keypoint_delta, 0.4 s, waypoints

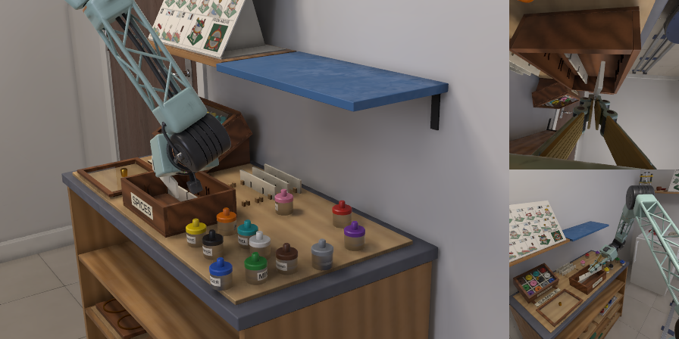R -228 524 1575, -34 41 85, -93 0 -37, 4. Base. Camera 1480, -1 33 95, 100 4 0

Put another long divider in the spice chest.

R502516501492500497501500500 B500500500
